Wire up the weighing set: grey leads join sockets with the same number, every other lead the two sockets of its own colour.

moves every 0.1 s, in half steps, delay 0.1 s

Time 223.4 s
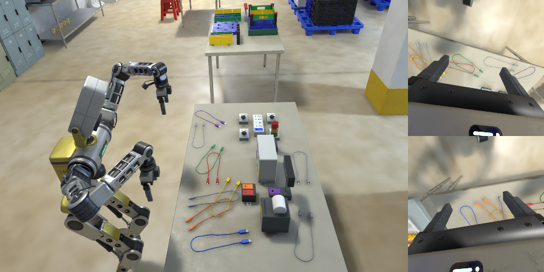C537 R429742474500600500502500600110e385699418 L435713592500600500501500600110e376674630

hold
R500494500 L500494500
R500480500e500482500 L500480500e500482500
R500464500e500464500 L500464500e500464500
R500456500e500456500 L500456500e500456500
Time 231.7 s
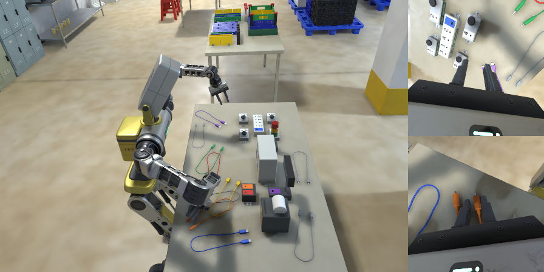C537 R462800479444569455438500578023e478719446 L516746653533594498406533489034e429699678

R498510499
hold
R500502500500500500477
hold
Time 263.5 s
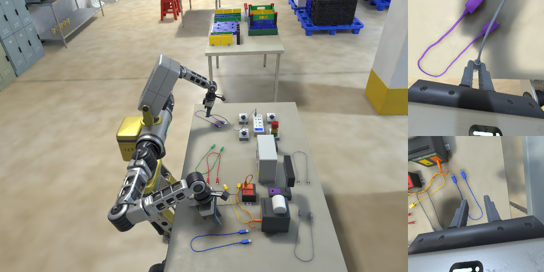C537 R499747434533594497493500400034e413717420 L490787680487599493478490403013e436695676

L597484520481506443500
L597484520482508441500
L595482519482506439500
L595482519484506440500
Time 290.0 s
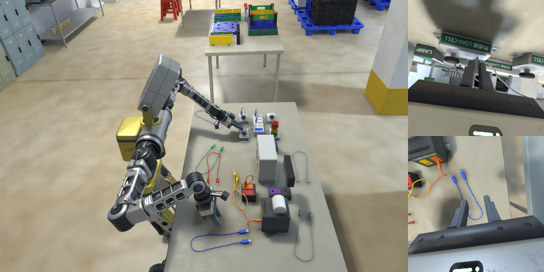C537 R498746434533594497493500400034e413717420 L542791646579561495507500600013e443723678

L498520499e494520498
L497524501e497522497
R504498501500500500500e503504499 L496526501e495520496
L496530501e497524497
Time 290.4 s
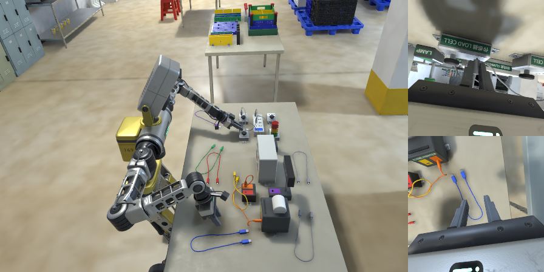C537 R498746434533594497493500400034e413717420 L542792646580560494507499600013e442725678

L496532501500500506500e497524497
L493528502e497522497
Le499518497
hold
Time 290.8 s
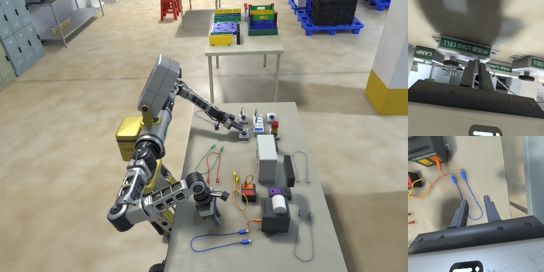C537 R498747434533594497493500400034e413717420 L542793646580560494508499600013e441728678

hold
hold
R506506519499496502492
R510512539501490503500
R516522566503480503500
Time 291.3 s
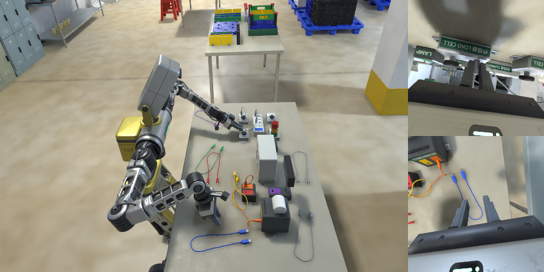C537 R498747435533594498494500400026e414717420 L542793646580560494508499600013e440728678

R522528587503472503500
R525532601503466503500
R526532606505462504500
R526532606507458504500e561488506
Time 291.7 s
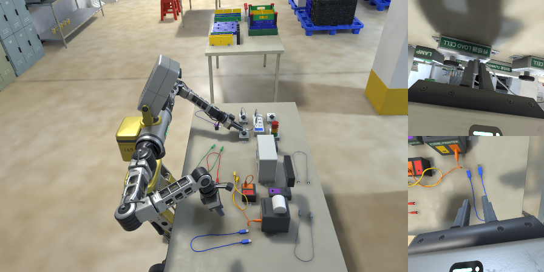C537 R502753452530595506513502401026e422716420 L542793646580560494508499600013e440728678

R525532603508456503500e564486511
R525530601509454499500
R524530599509454497500
R524530599509452497500
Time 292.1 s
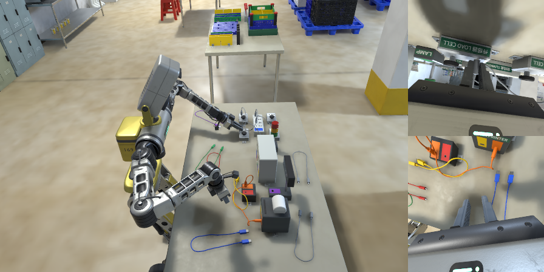C537 R506759471525595518540507409026e436714421 L542793646580559494508499600013e440728678

R524528599510452495500
R524528599511454493500
R522528598513454492500
R522530598514454490500e563512532
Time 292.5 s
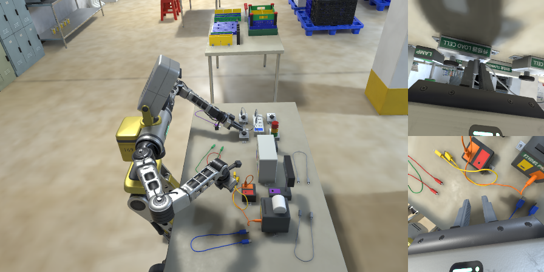C537 R511765492519593533570511429026e450715426 L542793646580560494508499600013e440728678

R524530599513456487500
R523530601513460487500
R525530601515460488500
R525534601513462487500
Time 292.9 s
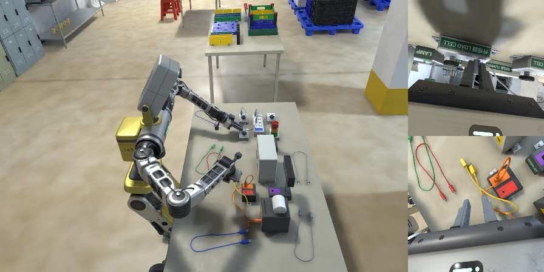C537 R516771513513588547590510457026e465719434 L542793646580560494508499600013e440728678

R523538601513466487500
R519542589513474487500
R516544573509480491500e537528548
R511540548504486493500e524522535
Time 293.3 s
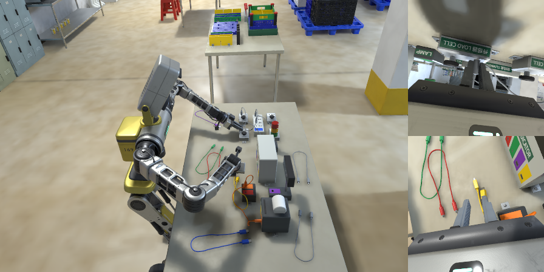C537 R520779535506581558599504484026e477727446 L542793646580560494508499600013e440728678

R508530528502492494500
R504518512
hold
hold
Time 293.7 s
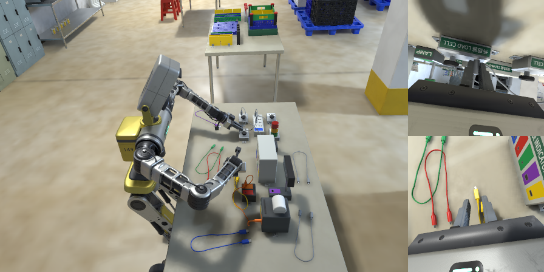C537 R522786544505579561600499493026e481731451 L542793646580560494508499600013e440728678

R502502501
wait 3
R504504501
hold
R503502503
hold
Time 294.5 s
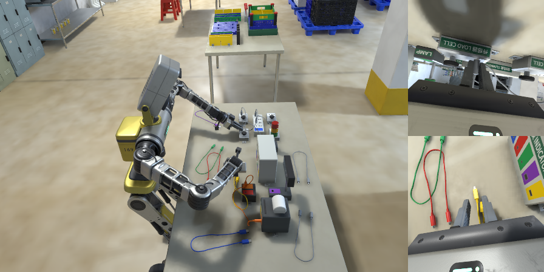C537 R522787544505579561600499493026e481731452 L542793646580560494508499600013e440728678

hold
R497518520501500503515
R492534537
R489542539
R494540530
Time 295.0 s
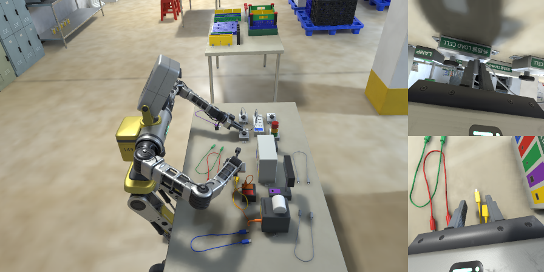C537 R521790548504579562600501493041e482733454 L542793646580560494508499600013e440728678

R498538518
R499530510
R501520504
R501510503
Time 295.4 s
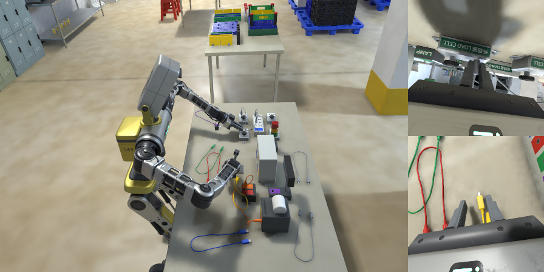C537 R520797552504579562600500493041e483737458 L542793646580560494508499600013e440728678

R497502501
R493500502
R491496501
R491496501
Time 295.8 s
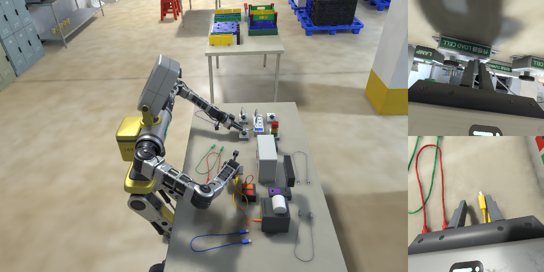C537 R519799553504579562600500493041e483737458 L542793646580560494508499600013e440728678

R491496503
R491498503
R489498503
R488496498500500500494
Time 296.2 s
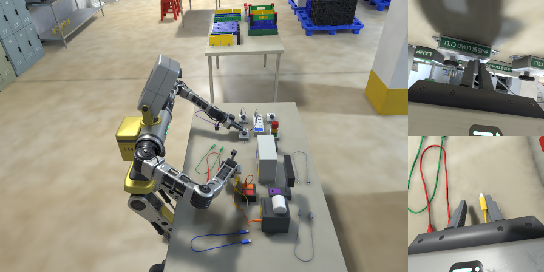C537 R517798553504579562600500493041e483737457 L542793646580560494508499600013e440728678

R497474482
R509450467
R516450459
R517464461
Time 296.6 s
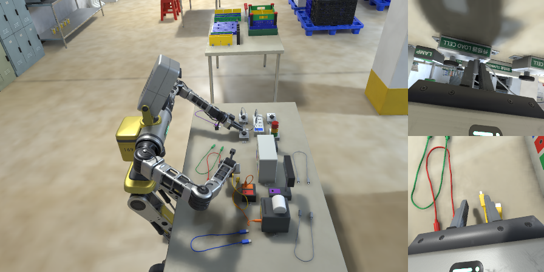C537 R515793550505579562600500493035e481734453 L542793646580560494508499600013e440728678

R510484476
R506494494
R502502501
hold
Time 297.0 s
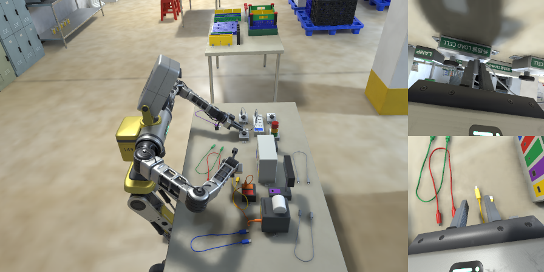C537 R518787543505579562600500493035e479731449 L542793646580560494508499600013e440728678

R499500502500500500496
R489482503
R475460504e496468486
R463444504e493462483
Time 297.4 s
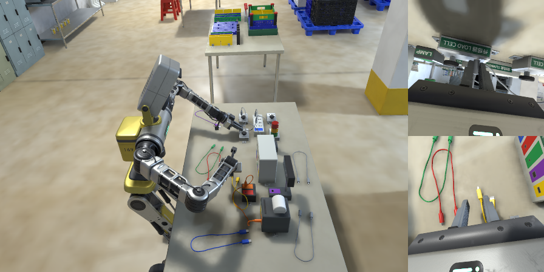C537 R516784543505578562600500493031e478730448 L542793646580560494508499600013e440728678

R456438504
R461444504
R469456504
R484476505
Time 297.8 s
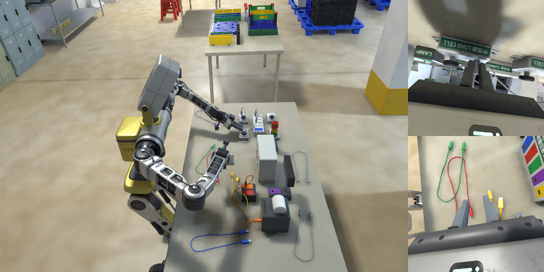C537 R508773544505578562600499492031e476723444 L542793646580560494508499600013e440728678

R497492503
hold
hold
hold
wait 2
